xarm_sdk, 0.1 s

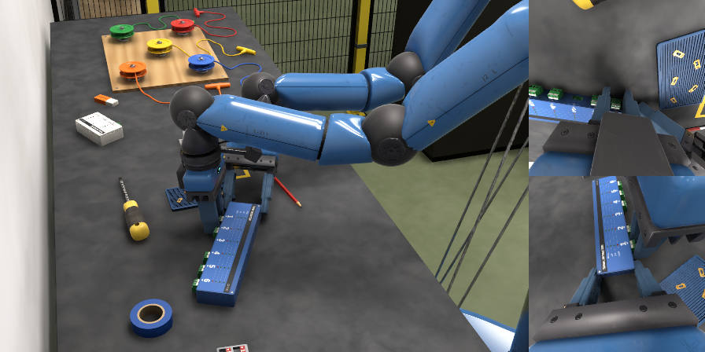R 565 121 870, 8 70 -71, 99 -11 0, 60. L 619 165 865, -12 2 -99, -11 -99 0, 25. Base. Camera 475 1090 1565, 5 -84 -54, -100 -6 0
right.set_servo_cartesian([565.3, 121.2, 869.5, -179.7, -45.1, 83.3])
right.set_gripper_position(539)
left.set_servo_cartesian([619.0, 165.1, 865.2, -179.7, 7.0, -6.3])
left.set_gripper_position(225)
base.move(0.0, 0.0, 0.0)

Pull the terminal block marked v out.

right.set_servo_cartesian([565.1, 121.2, 869.9, -179.7, -45.2, 83.4])
right.set_gripper_position(449)
left.set_servo_cartesian([618.2, 165.1, 865.8, -179.7, 7.0, -6.3])
left.set_gripper_position(11)
base.move(0.0, -0.1, 0.0)
